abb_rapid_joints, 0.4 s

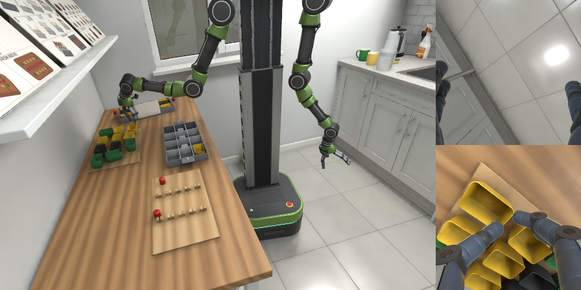R joints 96 22 83 -21 -71 -148, -21 -791 973, -1 1 -100, 61 80 0, 22, tips 0 -14 146, 12 13 147, -12 37 147. L joints 54 -14 56 0 -52 1, 195 382 597, 29 41 -86, -50 -71 -50, 126, tips 0 75 145, 12 -74 147, -12 -74 147. Torso joints 736. Base. Camera 1309 -353 1539, -85 3 -53, 10 99 -10
T_ROB_R: MoveAbsJ [96.3,22.2,82.9,-21.0,-70.8,-148.4], vmax, fine, tool0;
T_ROB_R: g_MoveTo 22.2;
T_ROB_R: Set_thumb [0.0,-14.2,146.0];
T_ROB_R: Set_index [11.5,13.2,146.8];
T_ROB_R: Set_middle [-11.5,37.0,146.9];
T_ROB_L: MoveAbsJ [54.4,-13.8,55.7,0.1,-51.9,0.5], vmax, fine, tool0;
T_ROB_L: g_MoveTo 126.1;
T_ROB_L: Set_thumb [0.0,75.2,145.4];
T_ROB_L: Set_index [11.5,-74.1,146.5];
T_ROB_L: Set_middle [-11.5,-74.1,146.5];
Set_torso [735.5];
Set_base [0.0,0.0,0.0];

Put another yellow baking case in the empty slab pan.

T_ROB_R: MoveAbsJ [100.3,31.4,64.3,-19.3,-60.1,-149.2], vmax, fine, tool0;
T_ROB_R: g_MoveTo 21.7;
T_ROB_R: Set_thumb [0.0,-14.1,146.0];
T_ROB_R: Set_index [11.5,12.4,146.1];
T_ROB_R: Set_middle [-11.5,36.7,146.9];
T_ROB_L: MoveAbsJ [54.4,-13.7,55.6,0.1,-51.9,0.5], vmax, fine, tool0;
Set_base [-0.2,0.0,0.0];
